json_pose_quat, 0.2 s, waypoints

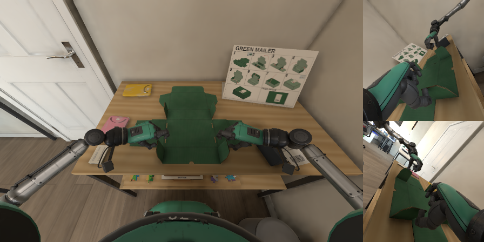R 368 -168 81, 18 47 -86, 29 81 50, 22, tips 19 23 104, 16 78 107, 6 44 74, -10 40 66, -22 39 60. L 369 88 80, 18 -45 -87, -31 82 -49, 22, tips 18 -24 104, 16 -78 108, 6 -44 74, -10 -40 66, -21 -39 60. Base. Head 1 45. Camera 121 1 519, 63 1 -77, 1 -100 0
{"right": {"position": [0.368, -0.168, 0.081], "rotation": [0.050, 0.167, 0.951, 0.256], "gripper": 0.022, "thumb": [0.019, 0.023, 0.104], "index": [0.016, 0.078, 0.107], "middle": [0.006, 0.044, 0.074], "ring": [-0.010, 0.040, 0.066], "little": [-0.022, 0.039, 0.060]}, "left": {"position": [0.369, 0.088, 0.080], "rotation": [0.051, -0.175, 0.952, -0.248], "gripper": 0.022, "thumb": [0.018, -0.024, 0.104], "index": [0.016, -0.078, 0.108], "middle": [0.006, -0.044, 0.074], "ring": [-0.010, -0.040, 0.066], "little": [-0.021, -0.039, 0.060]}, "base": [0.000, 0.000, 0.000], "head": [0.012, 0.789]}

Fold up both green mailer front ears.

{"right": {"position": [0.369, -0.137, 0.076], "rotation": [0.057, 0.205, 0.945, 0.249], "gripper": 0.028, "thumb": [0.019, 0.016, 0.106], "index": [0.015, 0.078, 0.107], "little": [-0.021, 0.039, 0.059]}, "left": {"position": [0.371, 0.057, 0.076], "rotation": [0.057, -0.213, 0.945, -0.241], "gripper": 0.027, "thumb": [0.019, -0.018, 0.106], "middle": [0.006, -0.043, 0.074], "ring": [-0.010, -0.041, 0.066]}, "head": [0.009, 0.788]}
